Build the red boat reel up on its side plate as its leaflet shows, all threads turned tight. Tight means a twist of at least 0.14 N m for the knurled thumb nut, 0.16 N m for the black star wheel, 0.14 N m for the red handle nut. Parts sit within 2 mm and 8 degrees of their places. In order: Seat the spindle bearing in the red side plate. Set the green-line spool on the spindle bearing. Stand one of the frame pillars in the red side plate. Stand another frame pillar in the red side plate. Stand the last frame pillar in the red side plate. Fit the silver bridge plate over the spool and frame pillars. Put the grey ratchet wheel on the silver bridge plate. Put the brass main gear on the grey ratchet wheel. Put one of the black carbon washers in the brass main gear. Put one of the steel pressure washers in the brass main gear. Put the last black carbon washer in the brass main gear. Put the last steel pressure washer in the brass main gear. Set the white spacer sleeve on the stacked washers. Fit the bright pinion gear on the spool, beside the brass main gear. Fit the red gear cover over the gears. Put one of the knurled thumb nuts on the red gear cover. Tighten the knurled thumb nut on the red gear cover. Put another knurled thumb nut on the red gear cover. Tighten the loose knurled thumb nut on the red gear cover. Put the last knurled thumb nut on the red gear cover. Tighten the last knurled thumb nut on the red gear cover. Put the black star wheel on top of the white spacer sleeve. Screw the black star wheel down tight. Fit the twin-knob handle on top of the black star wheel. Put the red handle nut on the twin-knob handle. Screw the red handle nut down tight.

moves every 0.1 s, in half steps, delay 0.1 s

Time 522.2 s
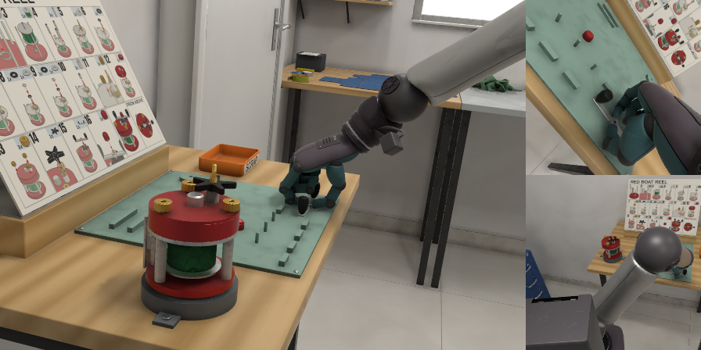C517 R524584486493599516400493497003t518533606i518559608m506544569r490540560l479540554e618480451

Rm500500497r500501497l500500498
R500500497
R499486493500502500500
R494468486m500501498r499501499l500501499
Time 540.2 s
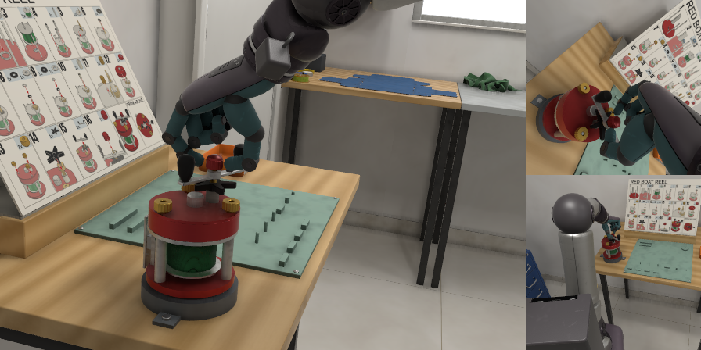C517 R490547412506597524403500526013t518527607i517566608m506544564r490542556l478541551e597466403

Rm500500506r500500503l501499506
Rt499500500m500500505r500500502
Rm500500504r500500502l501499504
Rr500500502l500500502
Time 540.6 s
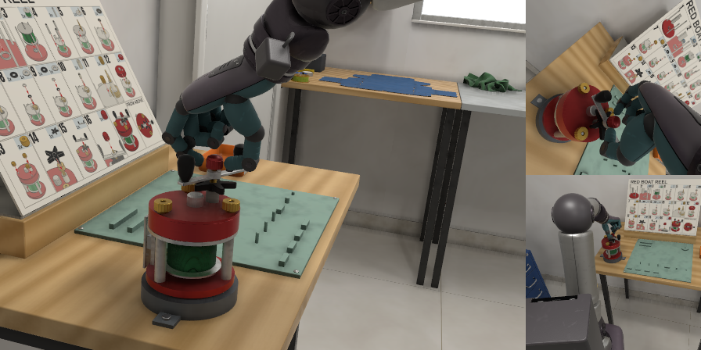C517 R490547412506597524403500526013t518527607i517566608m506544572r490540562l479540557e597466403

Rr500500502
Rr500500502l500500501
R506500506499502501500t500501500r500500502
R515500516
R513502524r500500501
R501500530
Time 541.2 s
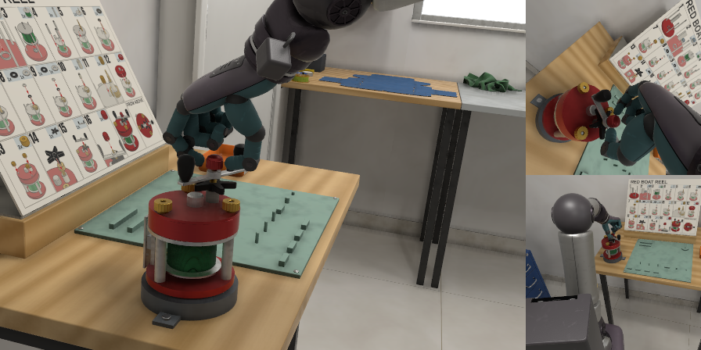C517 R491547413506597524404500526013t517527607i517566608m507544574r490540565l478539560e598466403

R483500520
R470500498
R473500476
R486498458
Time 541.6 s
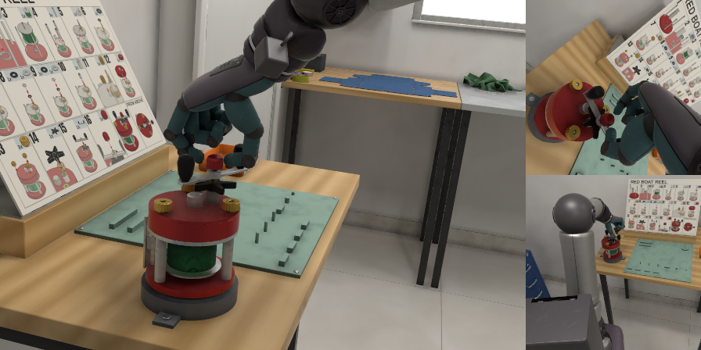C517 R489548416506597523404500527012t517528607i517566608m507544574r490540566l479539560e597466404

R504498451499500501500t502502499
R520498455t505503498
R533498476t505504497
R544498507t501502499
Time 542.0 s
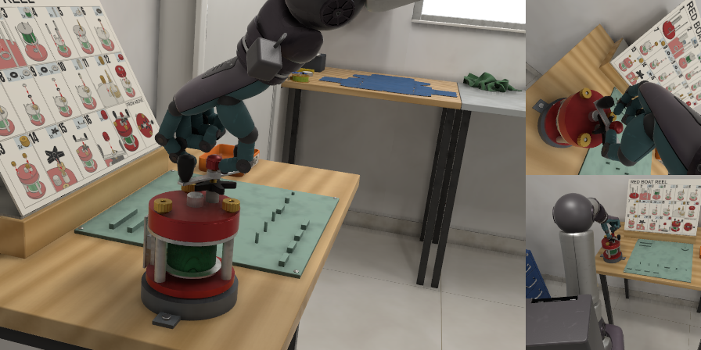C517 R489548409506597523404499526013t517527607i517566608m507544574r490540566l479539560e596466403

R537498531
R521498547t499500501
R504500558i500496499
R486502545i501492497
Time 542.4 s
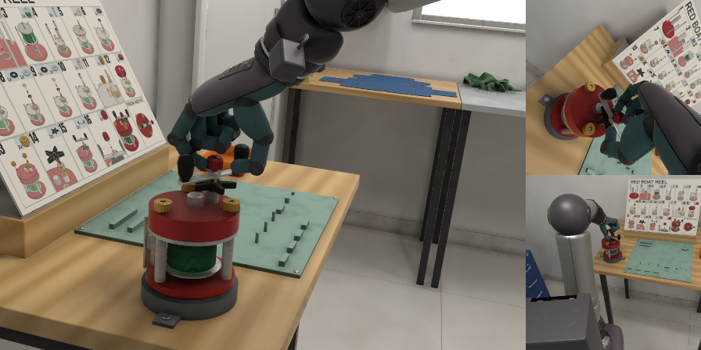C517 R493547411506597523403499526014t518529606i517572610m506544574r490540566l479539560e601465402

R469500520t500499500i501493497e467510515
R459500493i500499499
R466498472
R485498456i500502501
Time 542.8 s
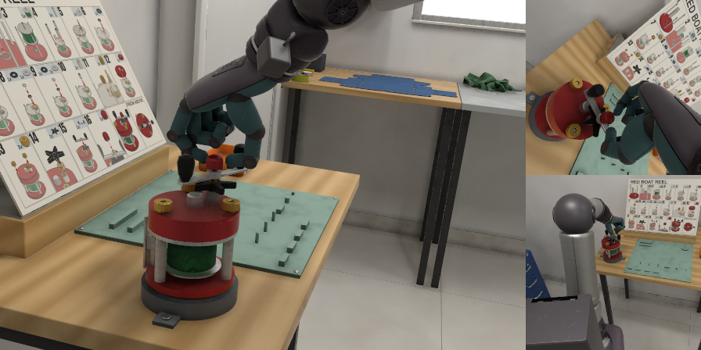C517 R490548416506597523404500527011t517528606i518564607m507544574r490540566l479539560e597466404

R503498452
R520498455t504503498
R531498478t504503498
R544500507t501501499
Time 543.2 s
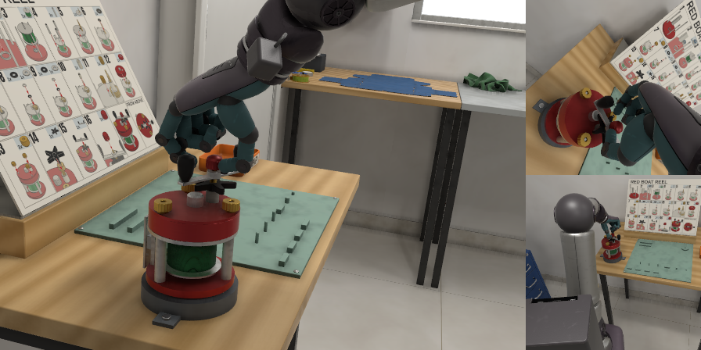C517 R489548409506597523404500527013t517527607i518566608m507544574r490540566l479539560e596467403

R537498531
R521498547t499500500
R504500558i499496499
R486502548
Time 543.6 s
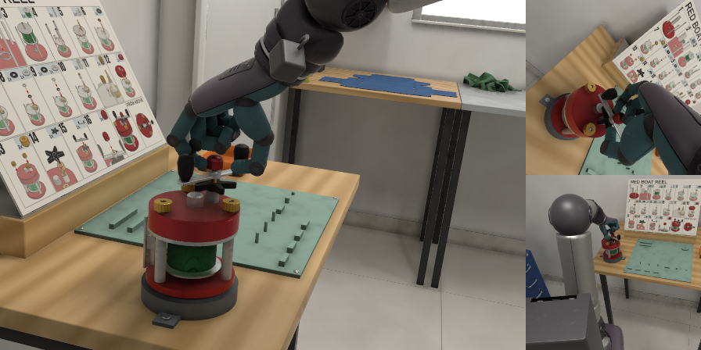C517 R493547410505597523403499526014t518529606i518572609m507544574r490540566l479539560e601465403

R467500521i500493498
R459500493i500499500
R466500472
R485498456
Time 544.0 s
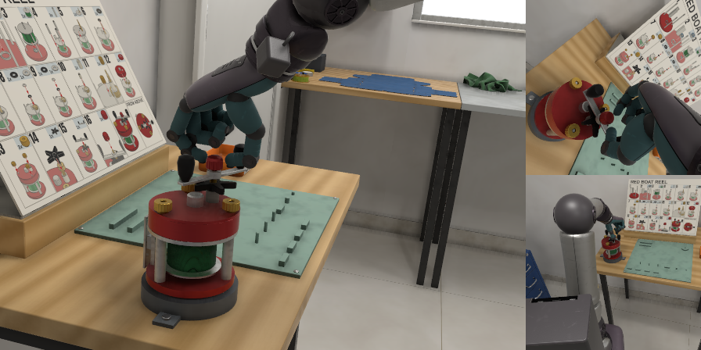C517 R490548416506597523404500527011t517529606i518564607m507544574r490540566l479539560e597466404

R503498452t502501500i500501500
R520498455t505502499
R533498476t505503498
R544500507
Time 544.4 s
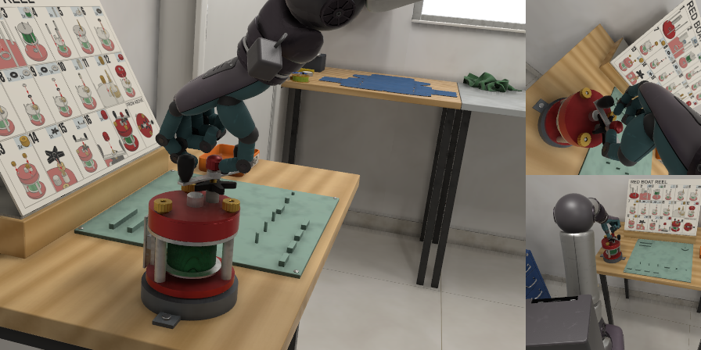C517 R489548410506597523404500526013t517527607i518566608m507544574r490540566l479539560e596467403

R537498531t500500499
R521498547t499500500
R504500558i499496499
R486502548i500492498
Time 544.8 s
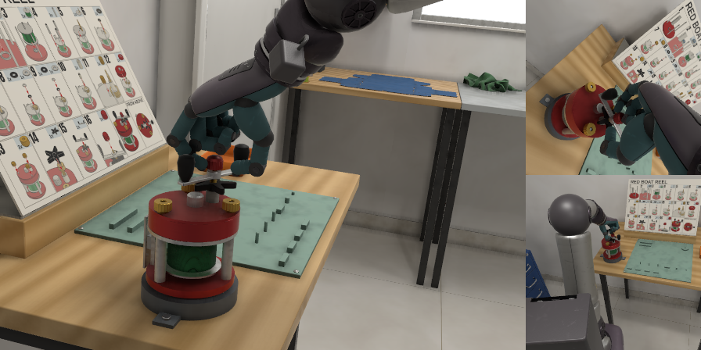C517 R493547410505597523403499526014t518529606i518572609m507544574r490540566l479539560e601465402

R467500518
R459500493i500499500
R466498472
R485498456i500501500
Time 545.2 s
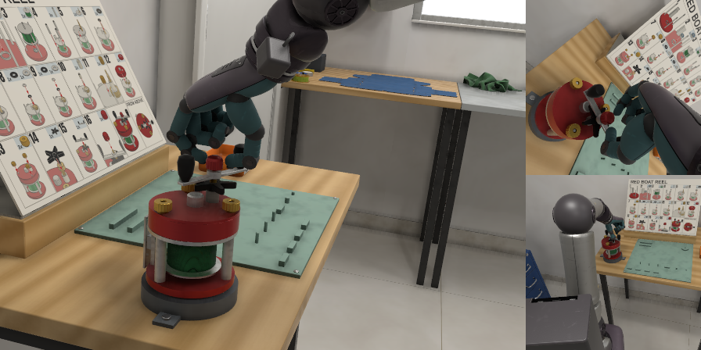C517 R490548416506597523404500527011t517529606i518564607m507544574r490540566l479539560e597466404

R503498452
R519498456t505502498
R533498479t505503497
R542500509t502501499
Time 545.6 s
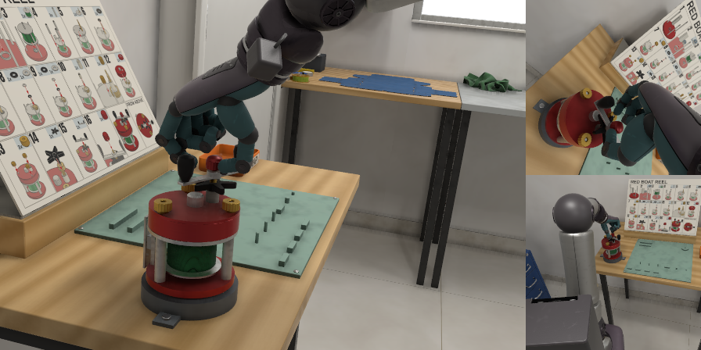C517 R489548409506597523404500527012t517528607i518565607m507544574r490540566l479539560e596467402

R537498531t499500500
R521498547
R505500557
R486502548i500493499
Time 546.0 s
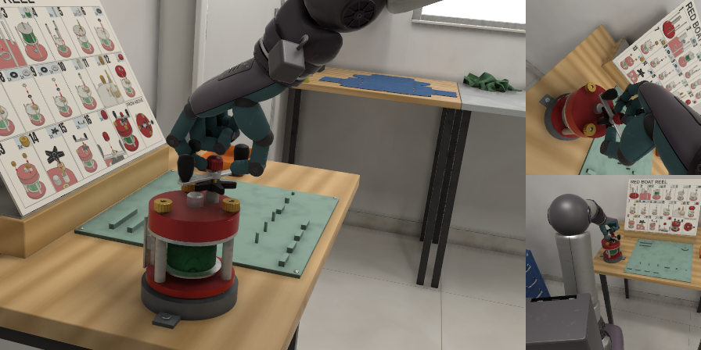C517 R493547410505597523403499526014t518528606i518571609m507544574r490540566l479539560e600465402

R469500520i500494499
R459500493i500499500
R466498472
R485498456
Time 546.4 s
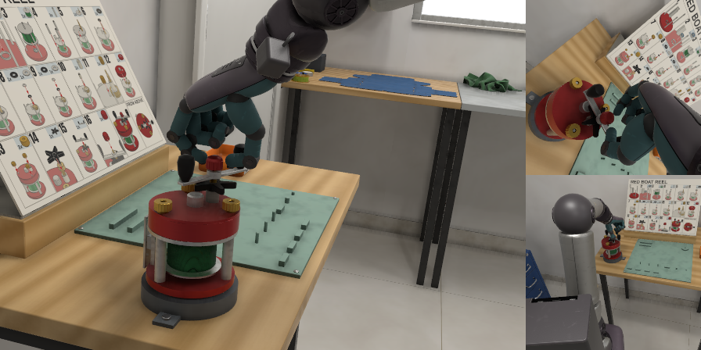C517 R490548416506597523404500527011t517528606i518564608m507544574r490540566l479539560e597466403

R503498452
R520498455t505502499
R533498476t505503498
R542498509
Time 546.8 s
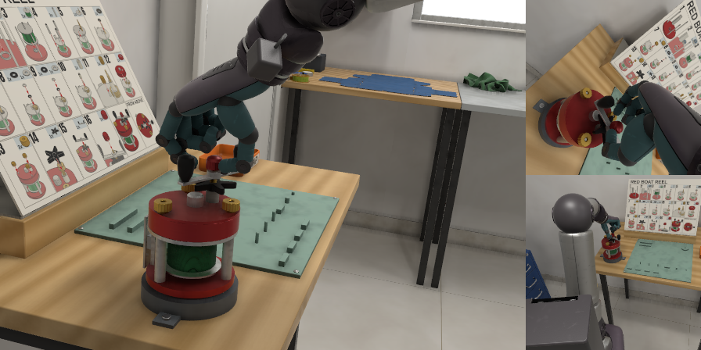C517 R489548409506597523404500527012t516527607i518565608m507544574r490540566l479539560e596467402

R537498531t500501500
R521498547t499500500
R504500558
R487502549i499493498
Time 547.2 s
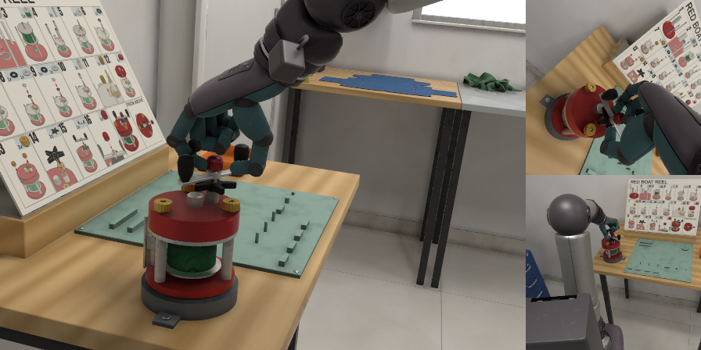C517 R493547410505597523403499526014t518529606i518571609m507544574r490540566l479539560e601465402

R469500520i500494498
R459500493i500499499
R466500472
R483500458i500501500e480504500
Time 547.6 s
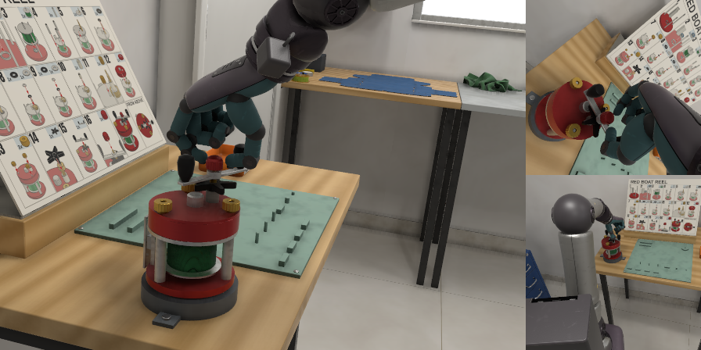C517 R490548416506597523404500527011t517528606i518565607m507544574r490540566l479539560e597466403

R503498452
R520498455t505502499
R531498478t505503498
R544500507t502501499
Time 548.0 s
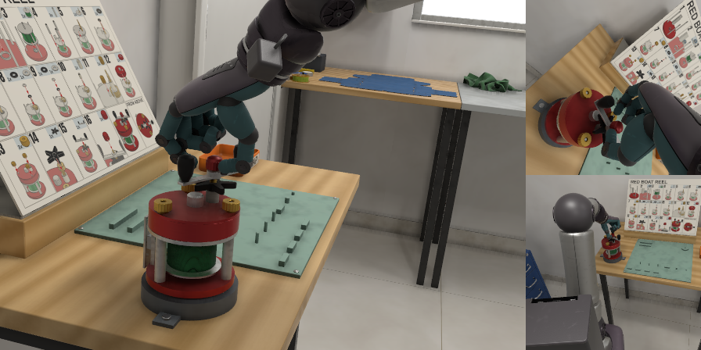C517 R489548410506597523404499527012t517528607i518565607m507544574r490540566l479539560e596466403

R537498531t499500500
R521498547
R504500558
R486502548i500493499
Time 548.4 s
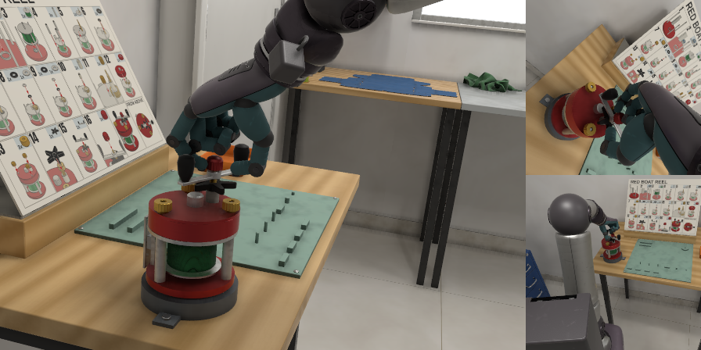C517 R493548410505597523403499526014t518528606i518572609m507544574r490540566l479539560e600465402

R469500520i500494499
R459500493i500498500
R466498472i500501500
R485498456i500501500
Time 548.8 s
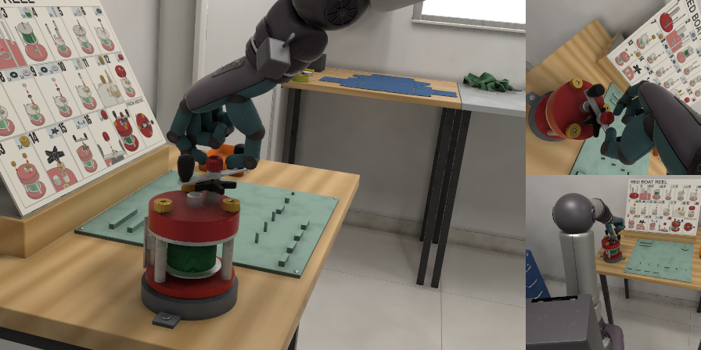C517 R490548416506597523404500527011t517528607i518565608m507544574r490540566l479539560e597466404

R495498455t502502499
R497498463t505503498
R496498479t505504497
hold
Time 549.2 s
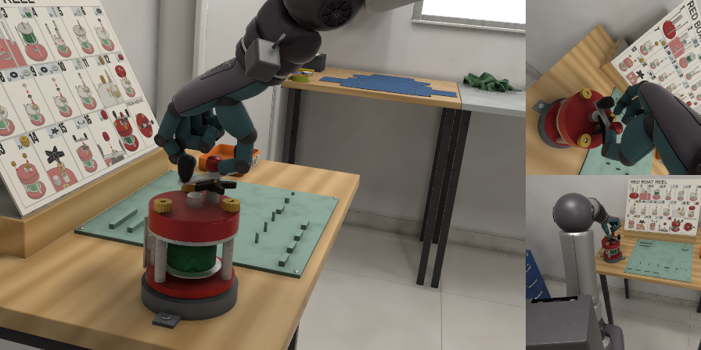C517 R488548410506597523404500526013t517527607i518566608m507544574r490540566l479539560e595467403

Rt499500500
Rt499499501
hold
R510498499
R525498494
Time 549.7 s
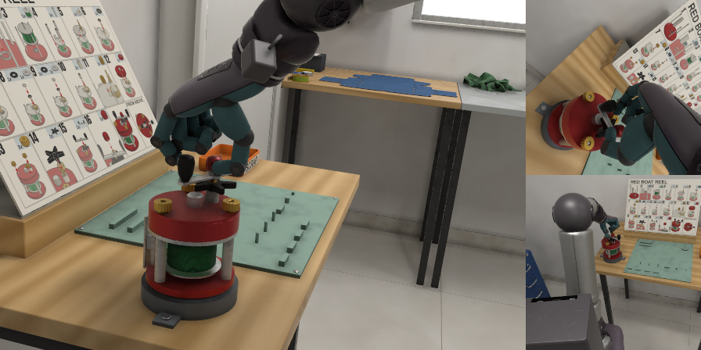C517 R488548409506597523404500527011t518528607i518566608m507544574r490540566l479539560e595467402

R538498499
R545500514
R535498533
R520500548
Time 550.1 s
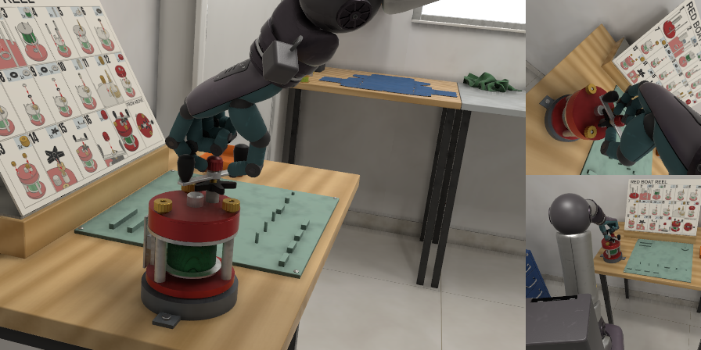C517 R492548408505597523404499526013t517528607i518568608m507544574r490540566l479539560e599466402

R504502558
R484502547i500492498
R467500518i500493498
R459500493i500499500
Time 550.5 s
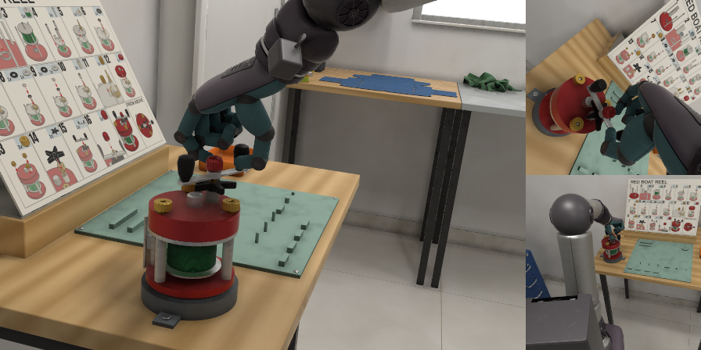C517 R492548416506597523404500527012t517528607i517565608m507544574r490540566l479539560e600465403

R466500472
R485498456
R503498452t502502499i500501500
R520498455t504503498
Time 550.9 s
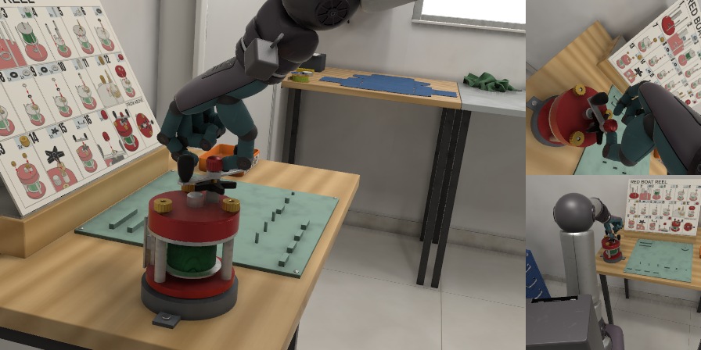C517 R488548413507597523404500527014t514525608i517565608m507544574r490540566l479539560e595467403

R533498479t504504497
R544498510t501501499
R537498531
R521498547
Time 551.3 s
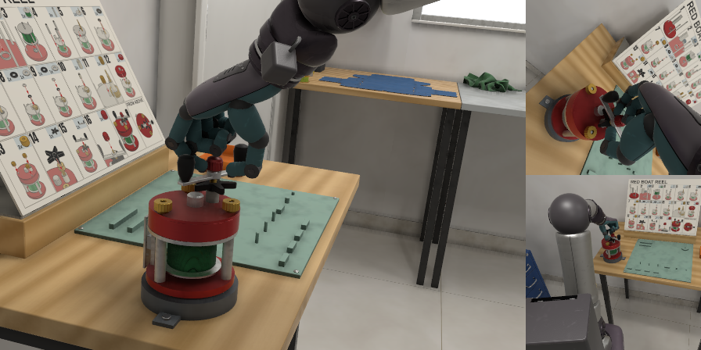C517 R492548409506597523404499526012t518529606i518567608m507544574r490540566l479539560e599466402

R504500558t499500500
R486502548i500493498
R467500521i500493498
R459500493i500498499
